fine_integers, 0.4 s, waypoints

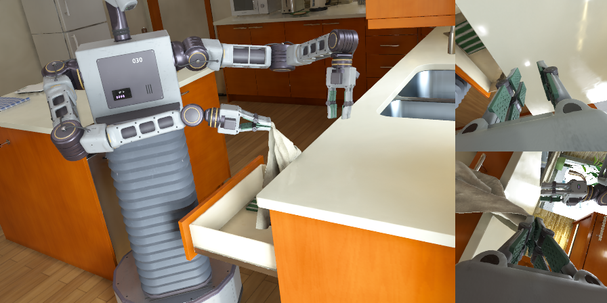R 488 401 1044, 22 94 -25, 7 24 97, 2. L 471 655 1022, 21 -20 -96, 70 71 1, 34. Camera 1808 95 1546, -91 12 -39, 19 97 -14
48792,40084,104449,2894,23739,18339,166,47112,65478,102152,10867,26452,-1492,3416

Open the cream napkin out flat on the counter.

50447,34543,113063,3358,25277,16204,0,38061,63025,102836,10031,24422,-2675,4017
